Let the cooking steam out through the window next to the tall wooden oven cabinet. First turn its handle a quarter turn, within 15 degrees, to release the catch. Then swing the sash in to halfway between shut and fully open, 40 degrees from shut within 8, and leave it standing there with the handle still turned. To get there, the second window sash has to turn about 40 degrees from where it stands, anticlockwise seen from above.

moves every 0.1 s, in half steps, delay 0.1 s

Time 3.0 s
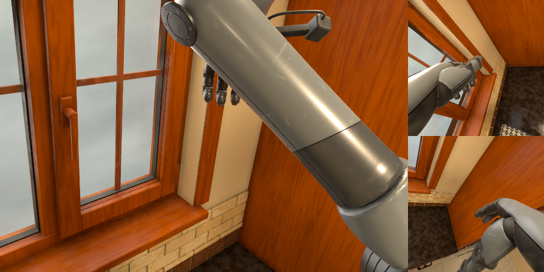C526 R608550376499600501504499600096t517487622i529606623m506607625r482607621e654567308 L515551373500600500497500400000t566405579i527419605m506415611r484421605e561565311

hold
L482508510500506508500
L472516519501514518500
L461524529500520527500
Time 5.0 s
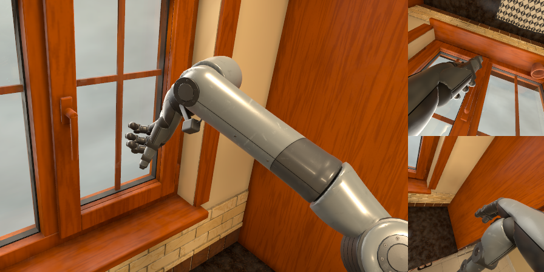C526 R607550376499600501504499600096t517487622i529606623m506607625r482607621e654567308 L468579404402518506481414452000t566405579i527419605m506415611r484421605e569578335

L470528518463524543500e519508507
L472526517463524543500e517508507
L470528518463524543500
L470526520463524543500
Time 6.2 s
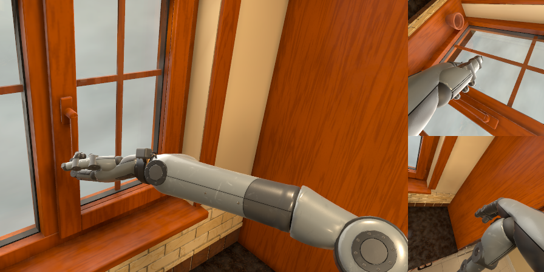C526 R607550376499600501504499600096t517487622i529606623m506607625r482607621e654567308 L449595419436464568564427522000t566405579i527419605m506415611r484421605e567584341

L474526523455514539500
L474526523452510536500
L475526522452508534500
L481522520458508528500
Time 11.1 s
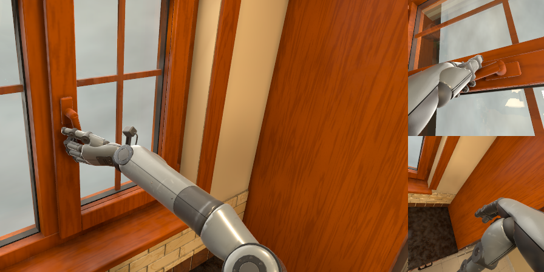C526 R605550375500600501504499600096t517487622i529606623m506607625r482607621e654567308 L441605456465478591587457523000t567405579i527419605m506415611r484417605e536608350

L538460515538510480500r501511500
L535460512538510480500
L533458511540508479500r501510499
L533454511540508481500
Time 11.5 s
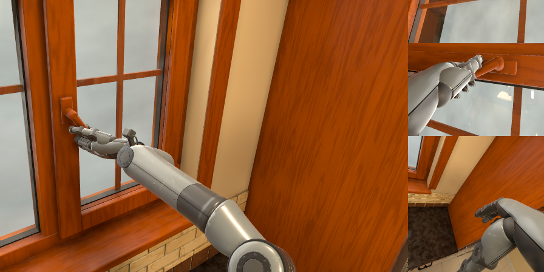C526 R605550376500600501504499600096t517487622i529606623m506607625r482607621e654567308 L445600458466461586581442505000t567405579i527419605m506415611r484420606e537605349

L532452509541508483500
L530450508541506483500r501508500
L525450505540504481500
L521452502540504481500
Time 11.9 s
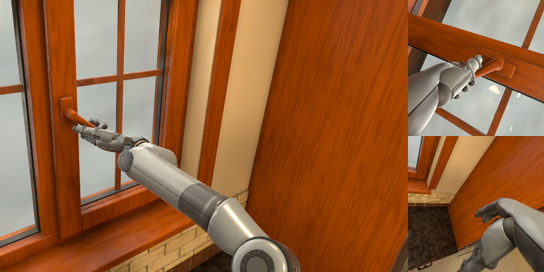C526 R606550376500600501504499600096t517487622i529606623m506607625r482607621e654567308 L447594458463445575572433486000t567405579i527419605m506415611r484422605e538604350

L516452499540502481500
L513452496540500479500
L513448496539500477500
L510450493537500478500r501506500
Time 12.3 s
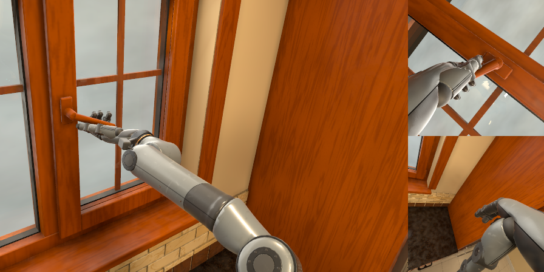C526 R606550376500600501504499600096t517487622i529606623m506607625r482607621e654567308 L448588457455434560562429468000t567405579i527419605m506415611r484423605e540606351

L505452488535500477500r500505500
L502458487531500478500
L502462487526500482500r500504500
L506470486521498487500
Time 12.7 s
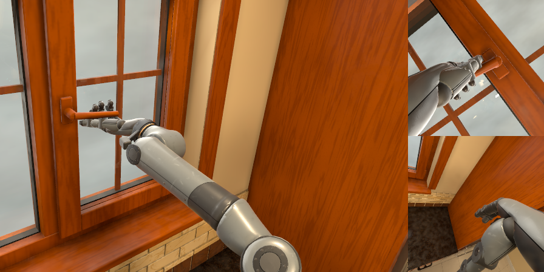C526 R607550377499600500504500600096t517487622i529606623m506607625r482607621e654567308 L447582456443432546550427454000t567405579i527419605m506415611r484423605e541608353

L514476483515494493500i500501499r500503500
L528480477508490498500
L542482468506486498500r500504501
L562482456504480499500
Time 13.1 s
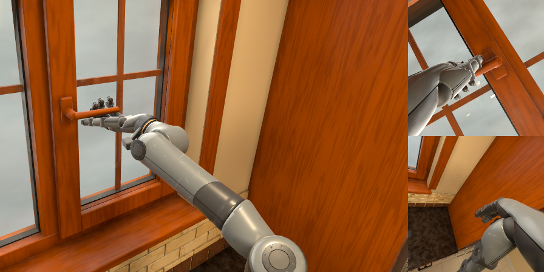C526 R605551377500600500504500600096t517487622i529606623m506607625r482607621e654567308 L447581454438432539548427451000t567405579i527418605m506415611r484422605e546609355

L582482447503474497500r500503500
L597482447503470495500i500502500
L599486453505468494500
L596490460504466493500
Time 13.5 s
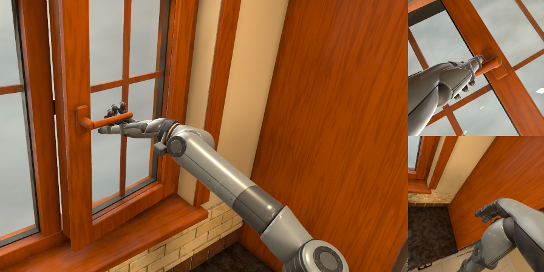C526 R606551377500600500504500600096t517487622i529606623m506607625r482607621e654567308 L460580446432433529555427461000t567405579i527418604m506415611r484422606e566616360

L593496469504466493500r500503500
L592498478503466491500i500501500
L591500482503468489500
L582502489501472489500
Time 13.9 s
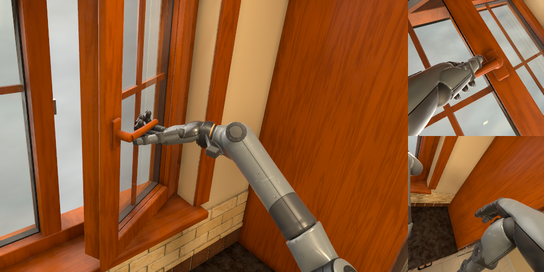C526 R606550376500600501504499600096t517487622i529606623m506607625r482607621e654567308 L479581439424436512560424475000t567405579i527420605m506415611r484422606e575625361

L569500493501476491500r500501500
L549498495502482493500i500499500
L529500497503488495500
L511500496r500500499
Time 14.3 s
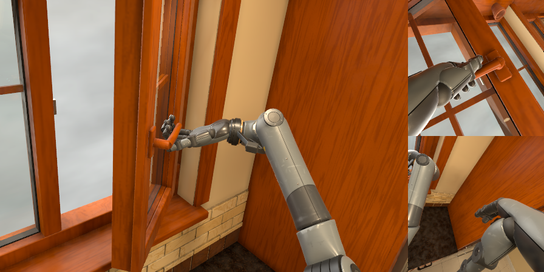C526 R607550376499600501504499600096t517487622i529606623m506607625r482607621e654567308 L494581438420441499559421485000t567405579i527420605m506415611r484423606e573622361

L501500496501496498500
Lr500499500
hold
L497498497
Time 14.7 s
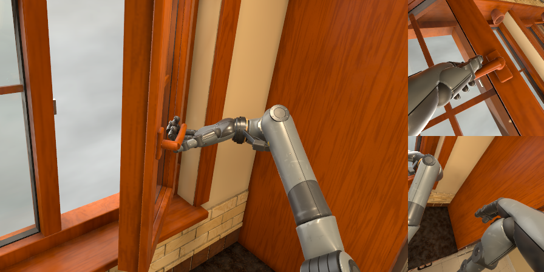C526 R607550376499600501504499600096t517487622i529606623m506607625r482607621e654567308 L496581438419442496558420486000t567405579i527419605m506415611r484422605e572619361

L495502497r500499500
R502500499 L490506501
L484516503
L482530503
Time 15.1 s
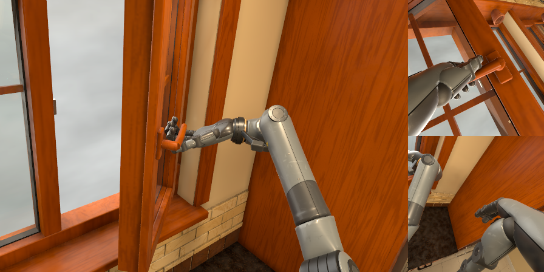C526 R607550376499600501504499600096t517487622i529606623m506607625r482607621e654567308 L495582437419442496558420486000t567405579i527419605m506415611r484421605e571619361

L494542506
L515546508
L534552508
L548554506
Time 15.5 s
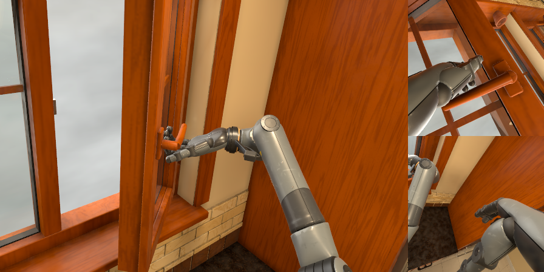C526 R607550376499600501504499600096t517487622i529606623m506607625r482607621e654567308 L493590438419442496558420486000t567405579i527419605m506415611r484421605e572625362

L554554506
R501498498 L555554508
L550554507
L546552507
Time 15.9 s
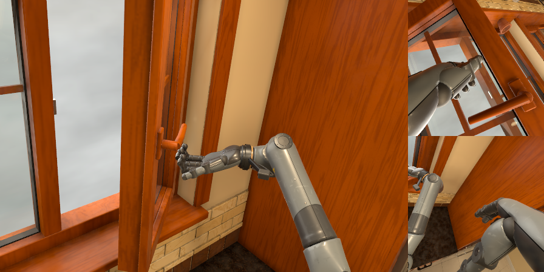C526 R608550376499600501504499600096t517487622i529606623m506607625r482607621e654567308 L504602440419442496558420486000t567405579i527419605m506415611r484421605e580634361

L542548508
L536542508
R502500499 L527528506
L518516503
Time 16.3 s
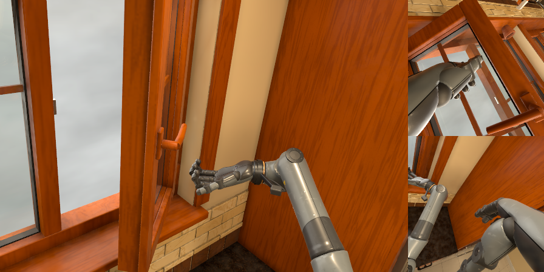C526 R607550376499600501504499600096t517487622i529606623m506607625r482607621e654567308 L513613442419442496558420486000t567405579i527419605m506415611r484421605e584639360

L511508501
L504504499
hold
hold
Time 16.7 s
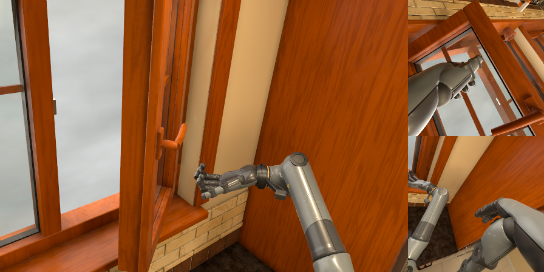C526 R607550376499600501504499600096t517487622i529606623m506607625r482607621e654567308 L516615443419442496558420486000t567405579i527419605m506415611r484421605e584640360

hold
hold
hold
L498498499
hold
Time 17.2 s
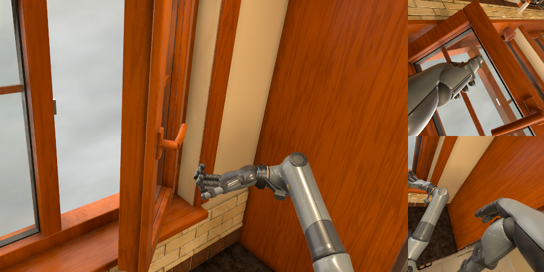C526 R607550376499600501504499600096t517487622i529606623m506607625r482607621e654567308 L516615443419442496558420486000t567405579i527419605m506415611r484421605e585640360

hold
hold
hold
hold
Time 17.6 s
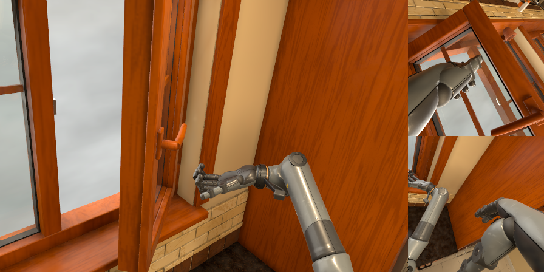C526 R607550376499600501504499600096t517487622i529606623m506607625r482607621e654567308 L516615442419442496558420486000t567405579i527419605m506415611r484421605e584640360

hold
hold
hold
hold
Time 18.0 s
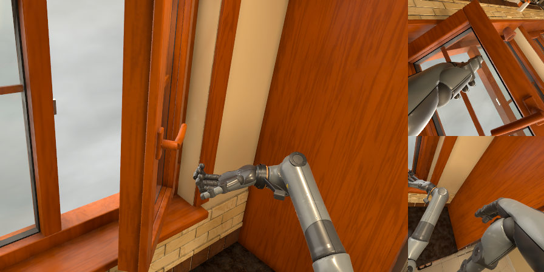C526 R607550376499600501504499600096t517487622i529606623m506607625r482607621e654567308 L516615443419442496558420486000t567405579i527419605m506415611r484421605e584640360

done
